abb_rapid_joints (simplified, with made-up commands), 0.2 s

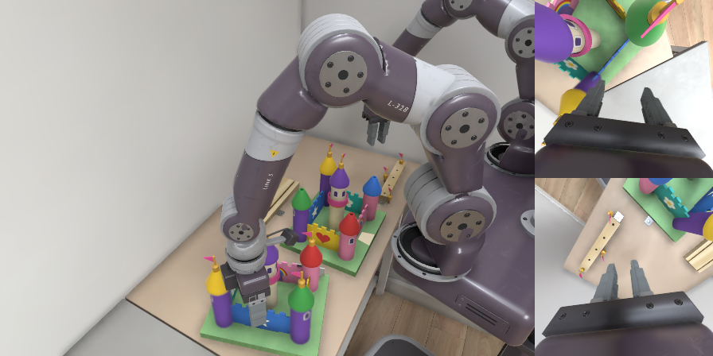R joints 7 15 42 90 1 33 17, 431 -231 192, 1 0 -100, 42 91 1, 26. L joints 48 14 39 107 0 21 19, 271 420 171, -1 -1 -100, -92 40 0, 64. Torso joints 749. Base. Camera -78 678 784, 60 -54 -59, -68 -73 -3
T_ROB_R: MoveAbsJ [6.9,14.9,41.9,89.8,0.6,32.9,17.3], v10, fine, tool0;
T_ROB_R: g_MoveTo 26.0;
T_ROB_L: MoveAbsJ [47.5,13.6,38.8,106.6,-0.2,21.4,19.2], v10, fine, tool0;
T_ROB_L: g_MoveTo 64.3;
Set_torso [748.7];
Set_base [0.0,0.0,0.0];

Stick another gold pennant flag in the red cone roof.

T_ROB_R: MoveAbsJ [12.5,19.1,44.4,88.4,-0.2,27.5,4.0], v300, fine, tool0;
T_ROB_L: MoveAbsJ [47.5,13.7,38.8,106.6,-0.4,21.4,19.4], v10, fine, tool0;
Set_base [0.1,-0.2,0.0];
